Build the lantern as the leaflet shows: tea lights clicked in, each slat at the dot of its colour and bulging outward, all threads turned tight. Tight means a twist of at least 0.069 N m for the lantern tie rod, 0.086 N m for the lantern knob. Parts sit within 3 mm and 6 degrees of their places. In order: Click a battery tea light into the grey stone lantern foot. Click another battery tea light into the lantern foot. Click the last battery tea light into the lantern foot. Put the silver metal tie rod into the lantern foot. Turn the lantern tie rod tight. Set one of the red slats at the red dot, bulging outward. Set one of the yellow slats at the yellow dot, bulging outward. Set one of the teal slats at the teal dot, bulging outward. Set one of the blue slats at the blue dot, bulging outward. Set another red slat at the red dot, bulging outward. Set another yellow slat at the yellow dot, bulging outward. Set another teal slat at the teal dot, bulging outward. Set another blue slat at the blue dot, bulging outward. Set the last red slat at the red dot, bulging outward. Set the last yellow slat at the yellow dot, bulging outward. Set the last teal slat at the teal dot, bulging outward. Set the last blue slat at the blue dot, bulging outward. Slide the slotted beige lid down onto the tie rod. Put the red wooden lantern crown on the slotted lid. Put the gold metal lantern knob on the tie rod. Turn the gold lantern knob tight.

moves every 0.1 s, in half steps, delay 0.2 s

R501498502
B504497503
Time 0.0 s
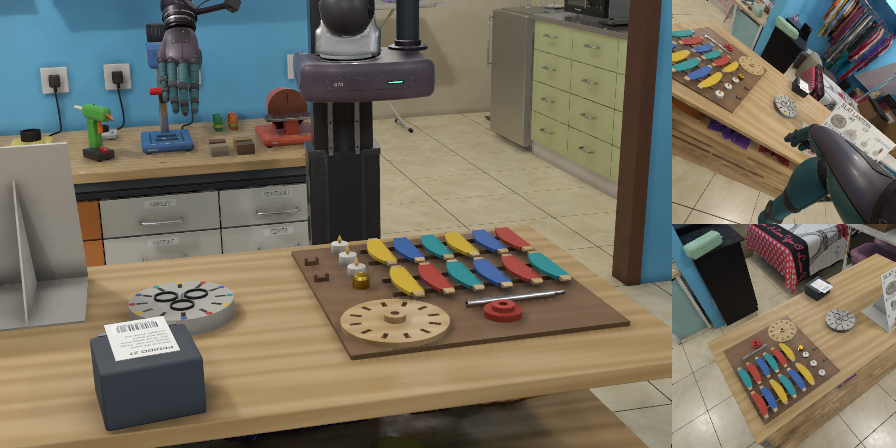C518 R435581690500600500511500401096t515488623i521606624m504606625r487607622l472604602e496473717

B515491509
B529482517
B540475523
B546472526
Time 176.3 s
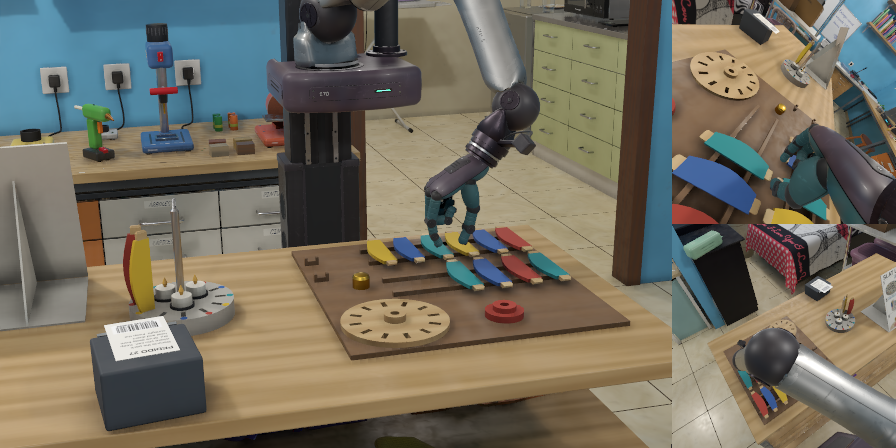C518 R548630620500600500402500478015t515526624i515568625m506543574r490540566l478539560e554510679

R497518502
hold
hold
hold
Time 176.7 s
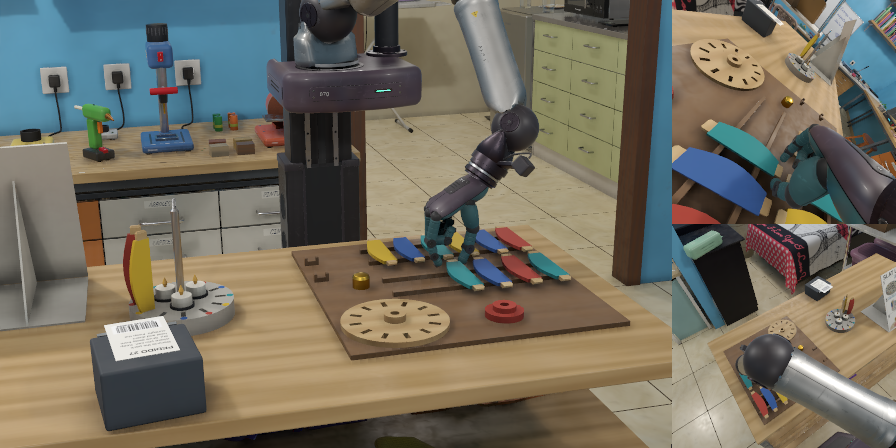C518 R548636620500600499402500478015t515526624i515568625m506543574r490540566l478539560e555513678

Rt500504500i500495500
hold
Rt500504500i500495500
Rt500504500i501495500
Ri501495500
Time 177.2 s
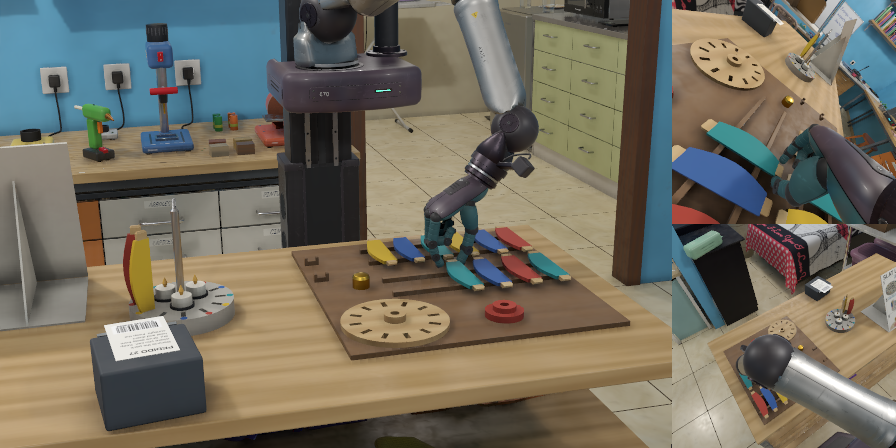C518 R548636620500600499402500478009t515530624i515564625m506543574r490540566l478539560e555513678

Rt500504500i501495500
Rt500501500i500499500
Rt500502499i500498499m500500498r500500499l501500499
R498490501t500504499i500496499m500500497r500500498l501500498
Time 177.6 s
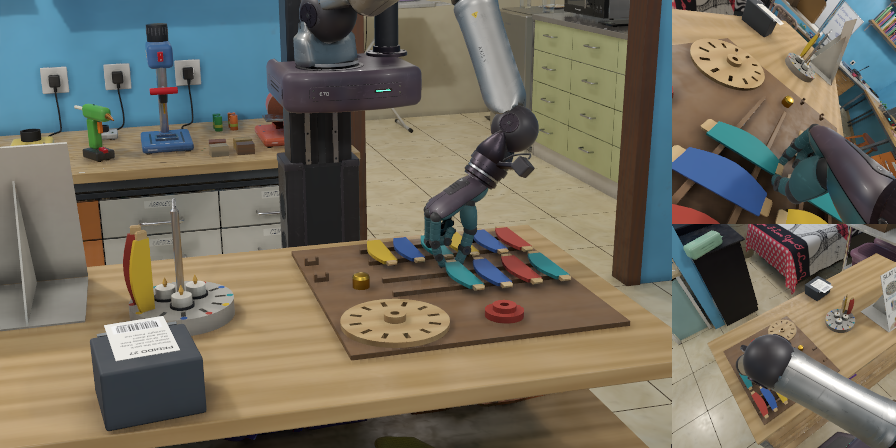C518 R548636620500600499402500478005t515532625i516560626m506543574r490540566l478539560e555513678

R498476501r500500497
R498446501m500500498l500501498
R497414502
R497380502m500500499
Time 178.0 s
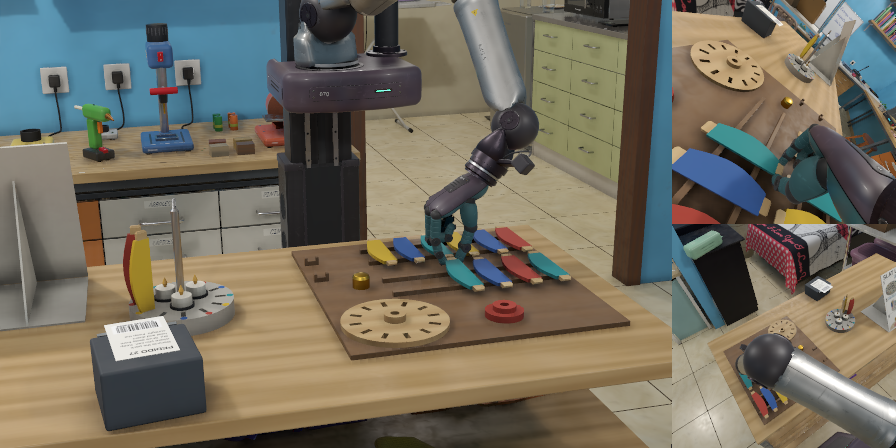C518 R548634619500600499402500478005t515532624i516560626m506543572r490540564l479539558e555513678

R497356502e461404539
R498352501e455406540
R498364501
R498398504
